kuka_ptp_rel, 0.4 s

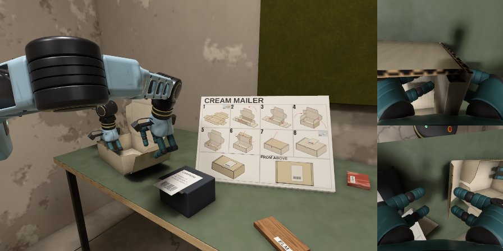R joints 120 68 -125 104 -62 69 119, 457 -266 120, 1 38 -93, 3 93 38, 45, tips 19 -31 115, 19 29 114, -19 28 112, -19 -28 112. L joints 100 25 -121 95 94 -69 -23, 468 121 -3, 1 13 -99, 0 99 13, 20, tips 19 19 109, 19 -18 108, -19 -18 109, -19 18 109. Torso joints 614. Base. Camera 90 -826 374, 66 71 -26, 73 -69 -4

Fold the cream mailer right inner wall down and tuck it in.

R: PTP_REL {A1 -8.96, A2 -0.67, A3 0.96, A4 -2.33, A5 6.85, A6 -8.70, A7 -7.62}
R: GRIP(39.7)
R: SET_thumb({thumb_x 0.5, thumb_y 0.5, thumb_z 0.9})
R: SET_index({index_x 0.0, index_y 0.3, index_z 0.3})
R: SET_middle({middle_x 0.0, middle_y 0.4, middle_z -0.4})
R: SET_ring({ring_x 0.0, ring_y -0.4, ring_z -0.4})
L: PTP_REL {A1 -0.16, A2 -0.22, A3 0.04, A4 -0.44, A5 0.13, A6 -0.05, A7 -0.23}
L: GRIP(27.1)
L: SET_index({index_x 0.0, index_y -1.9, index_z 1.3})
L: SET_middle({middle_x 0.0, middle_y -1.0, middle_z 0.1})
